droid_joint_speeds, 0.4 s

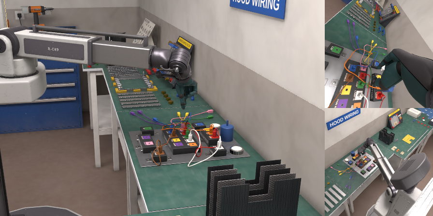R joints 26 87 203 37 -87 -100, 707 -193 164, 9 -3 -100, 34 94 0, 12, tips 15 26 122, 15 69 123, 6 37 87, -8 31 78, -18 33 70. Torso joints 698. Base. Camera 383 -1701 678, 15 93 -33, 99 -15 0

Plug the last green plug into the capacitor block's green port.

[0.00, 0.00, 0.001, 0.00, 0.00, 0.00, 0.88, 0.000, 0.000, 0.000, 0.000, 0.000, 0.000, 0.000, 0.000, 0.000, 0.000, 0.000, 0.000, 0.000, 0.000, 0.000, 0.000, -0.096, 0.183, -0.004]
